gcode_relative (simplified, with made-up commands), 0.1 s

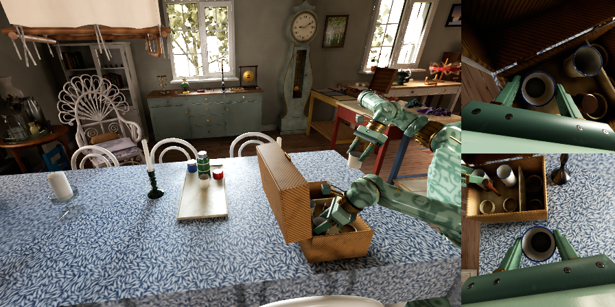R 494 -188 250, 49 9 -87, 18 -98 0, 56. L 740 52 124, 40 -31 -86, -61 -80 0, 65. Base. Camera 1079 594 683, -6 -90 -44, -100 8 -3

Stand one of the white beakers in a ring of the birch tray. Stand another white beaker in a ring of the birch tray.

T1 G91 G1 X0.0 Y0.0 Z0.0 A0.0 B0.0 C0.0 S50.1
T2 G91 G1 X-1.0 Y0.2 Z7.0
